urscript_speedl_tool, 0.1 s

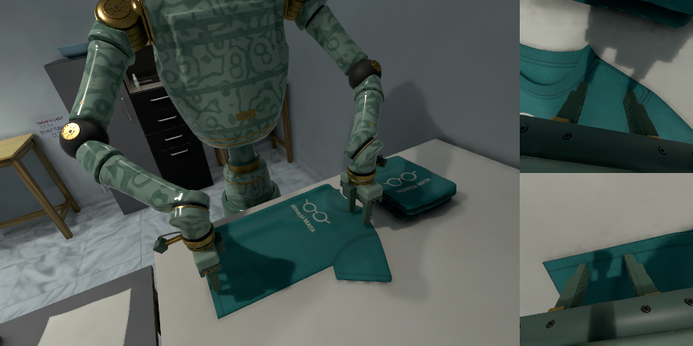R -190 533 417, -1 100 0, -38 -1 93, 50. L 204 533 579, 1 100 1, 37 1 -93, 50. Base. Camera 1311, -8 53 85, 99 14 0

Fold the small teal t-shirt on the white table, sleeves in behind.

speedl(in_tool([0.000, 0.000, 0.000, 0.00, 0.00, 0.00]), a=5) # right
rq_move(138) # right
speedl(in_tool([0.000, 0.002, 0.015, 0.00, 0.00, 0.00]), a=5) # left
rq_move(139) # left
set_base([0.000, 0.000, 0.00])
